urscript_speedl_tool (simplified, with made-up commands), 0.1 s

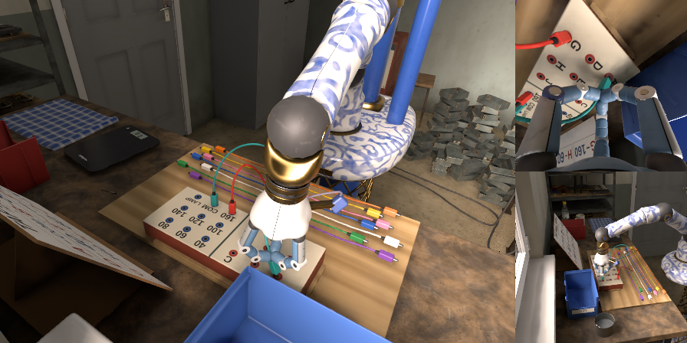R 37 432 367, -7 100 6, -29 3 -96, 1, tips 0 -9 132, 5 3 130, -8 6 133. Base. Camera 521, 2 58 82, 100 -3 0

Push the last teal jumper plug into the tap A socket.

speedl(in_tool([0.029, 0.011, -0.004, -0.11, 0.18, 0.00]), a=5)
rq_move(255)
set_thumb([0.000, 0.000, 0.000])
set_index([0.000, 0.000, 0.000])
set_middle([0.000, 0.000, 0.000])
set_base([0.000, 0.000, 0.00])
